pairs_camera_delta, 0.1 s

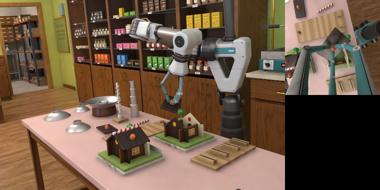R 135 28 1332, -13 86 49, 97 20 -10, 14, tips 0 -12 198, 12 7 199, -12 7 199. Base. Camera 502, -8 -97 -22

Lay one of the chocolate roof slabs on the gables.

position x=+26 y=+2 z=-32 rotation rx=+1.4 ry=+9.8 rz=+10.9 grip=-14 thumb thumb_x=+0 thumb_y=+13 thumb_z=-5 index index_x=-18 index_y=-11 index_z=-8 middle middle_x=+20 middle_y=-11 middle_z=-9 | base forward=+0 left=+0 turn_left=+0.0
